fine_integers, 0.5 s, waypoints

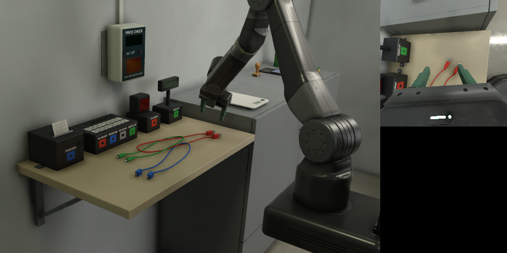R 587 -309 98, 31 -40 -86, -95 -17 -26, 70. Camera -220 1129 616, 50 -80 -33, -84 -55 5
58714,-30940,9751,21950,-19517,7873,7000

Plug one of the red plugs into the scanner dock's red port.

58837,-31102,7225,17619,-22806,8646,1916
